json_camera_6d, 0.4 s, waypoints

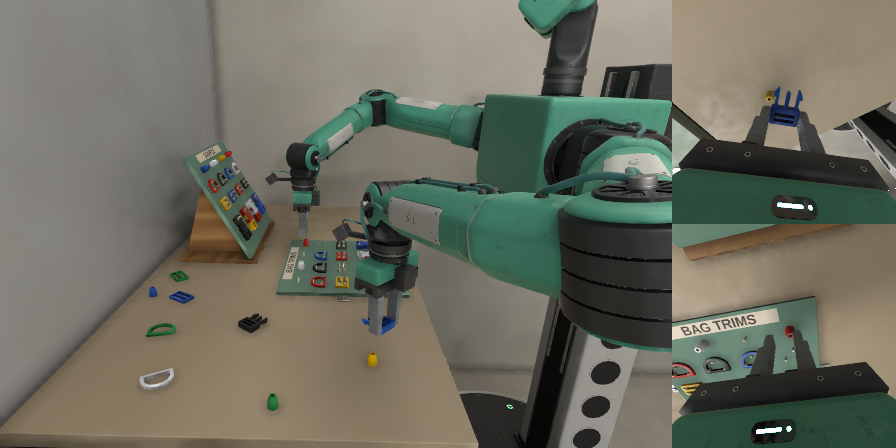R -91 18 1145, -2 95 32, 1 -32 95, 26. L 82 166 691, -2 95 32, 70 -21 69, 37. Base. Camera 453, 2 -94 -33
{"right": {"position": [-0.091, 0.018, 1.145], "rotation": [-1.000, -0.026, 0.001, 0.009, -0.322, 0.947], "gripper": 0.026}, "left": {"position": [0.082, 0.166, 0.691], "rotation": [-0.717, -0.235, 0.656, 0.696, -0.213, 0.685], "gripper": 0.037}, "base": [0.000, 0.000, 0.000]}

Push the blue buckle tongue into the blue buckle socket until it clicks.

{"right": {"position": [-0.100, 0.001, 1.121], "rotation": [-1.000, -0.023, 0.002, 0.009, -0.324, 0.946], "gripper": 0.026}, "left": {"position": [0.103, 0.118, 0.830], "rotation": [-0.865, -0.183, 0.468, 0.502, -0.270, 0.822], "gripper": 0.000}, "base": [0.000, 0.000, 0.000]}
